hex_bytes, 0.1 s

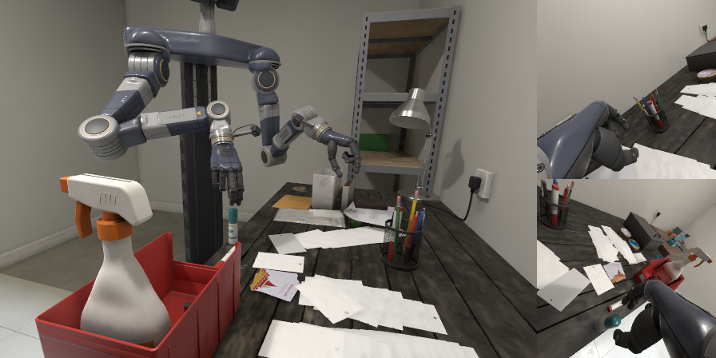R -90 209 688, 0 100 0, 32 0 -95, 44, tips 15 18 124, 24 76 125, 7 76 125, -10 40 66, -22 39 60. L 232 146 769, 17 91 -37, -77 36 52, 21, tips 15 -22 125, 15 -72 126, 6 -44 74, -10 -40 66, -22 -39 59. Camera 338, 0 22 97, 100 -2 0

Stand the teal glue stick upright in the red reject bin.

7FE7FA8518008008008C9800800800800800800800800800800800800800800800800800800800800800C96800800800800800800800800800800800800800800800
